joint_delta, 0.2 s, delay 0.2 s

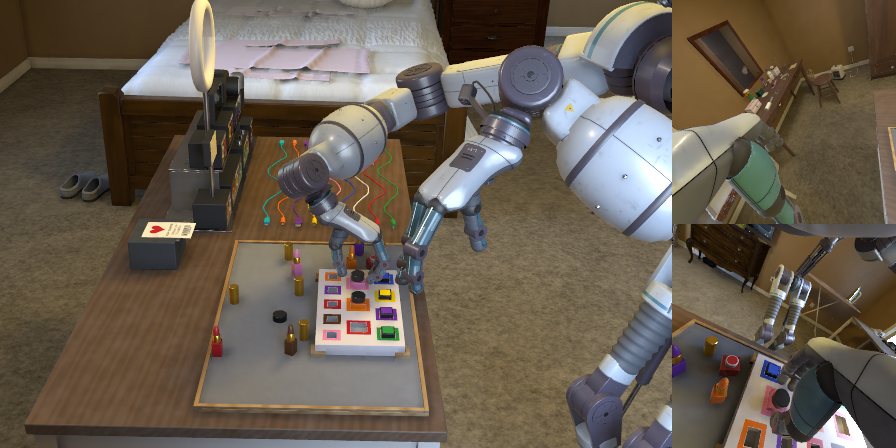R joints 83 52 -74 87 107 -96 -114, 619 -310 66, 1 1 -100, -82 57 0, 45, tips 21 25 153, 33 90 154, 9 90 155. L joints 97 48 -52 109 51 -105 63, 749 258 430, 0 0 -100, -94 -34 0, 119, tips 22 14 152, 30 -130 154, 6 -130 154. Torso joints 485. Camera 1245 1067 962, -34 -82 -46, -93 38 2

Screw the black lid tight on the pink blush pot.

R564455410499435394279487t500507501i500492501m500491500 L500500501501501500500500
